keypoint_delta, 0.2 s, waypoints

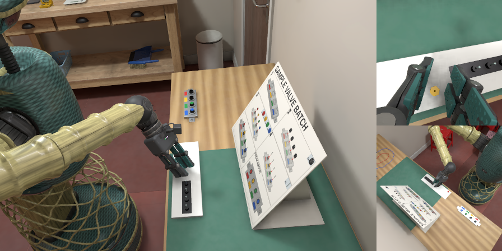R -92 724 672, 47 85 -24, -46 0 -89, 30. Base. Camera 766, -6 64 77, 99 10 0

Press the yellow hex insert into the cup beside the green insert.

R500500500487500473514500526 B500500500
